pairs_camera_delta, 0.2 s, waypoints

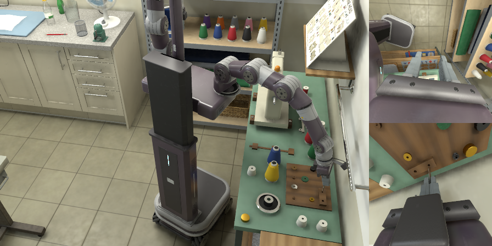R 631 262 1643, 27 79 55, 47 -61 64, 4. L -25 -518 2054, 9 64 76, 37 -73 57, 44. Base. Camera 1418, -4 -74 -67

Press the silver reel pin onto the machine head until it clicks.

R: position x=+0 y=-4 z=-4 rotation rx=+0.0 ry=-0.1 rz=+0.0 grip=-4 | L: position x=+0 y=+0 z=+0 rotation rx=-0.1 ry=+0.0 rz=+0.0 | base forward=+0 left=+0 turn_left=+0.0
